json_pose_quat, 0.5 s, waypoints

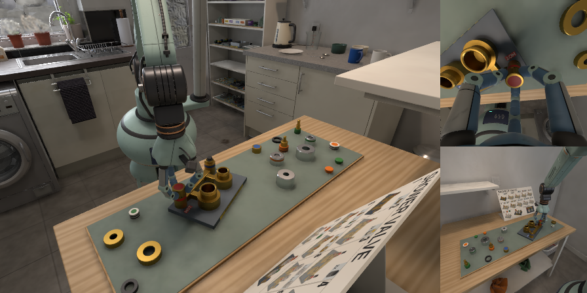R 437 -81 76, 0 0 -100, -45 -89 0, 24, tips 0 -19 146, 21 7 145, -15 13 145. Base. Camera 901 -204 469, -77 39 -51, 46 89 -2
{"arm": {"position": [0.437, -0.081, 0.076], "rotation": [0.000, -0.973, 0.232, 0.001], "gripper": 0.024, "thumb": [0.000, -0.019, 0.146], "index": [0.021, 0.007, 0.145], "middle": [-0.015, 0.013, 0.145]}, "base": [0.000, 0.000, 0.000]}

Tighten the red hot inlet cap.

{"arm": {"position": [0.437, -0.083, 0.077], "rotation": [0.001, -0.927, 0.376, 0.000], "gripper": 0.009, "thumb": [0.000, 0.004, 0.132], "index": [-0.014, -0.001, 0.125], "middle": [0.007, -0.011, 0.126]}}
